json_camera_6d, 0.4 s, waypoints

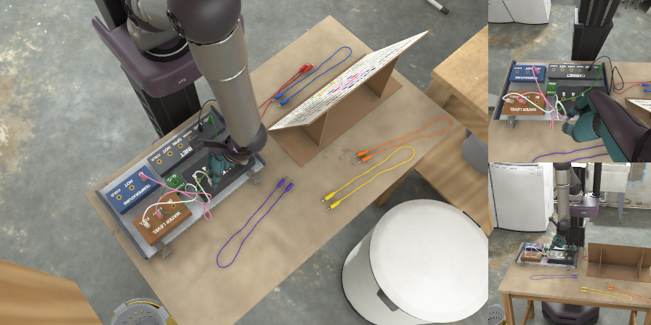R -77 47 1079, -20 81 55, -28 -58 76, 0, tips 14 37 125, 17 58 127, 7 45 63, -10 43 56, -22 42 51. Base. Camera 1149, -5 -38 -92
{"arm": {"position": [-0.077, 0.047, 1.079], "rotation": [-0.939, -0.002, -0.344, -0.278, -0.584, 0.763], "gripper": 0.000, "thumb": [0.014, 0.037, 0.125], "index": [0.017, 0.058, 0.127], "middle": [0.007, 0.045, 0.063], "ring": [-0.010, 0.043, 0.056], "little": [-0.022, 0.042, 0.051]}, "base": [0.000, 0.000, 0.000]}

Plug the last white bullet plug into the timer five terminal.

{"arm": {"position": [-0.110, 0.024, 1.092], "rotation": [-0.823, 0.059, -0.564, -0.404, -0.758, 0.511], "gripper": 0.000, "thumb": [0.017, 0.049, 0.122], "index": [0.018, 0.046, 0.123], "middle": [0.007, 0.045, 0.064], "ring": [-0.010, 0.043, 0.057], "little": [-0.022, 0.041, 0.052]}, "base": [0.000, 0.000, 0.000]}
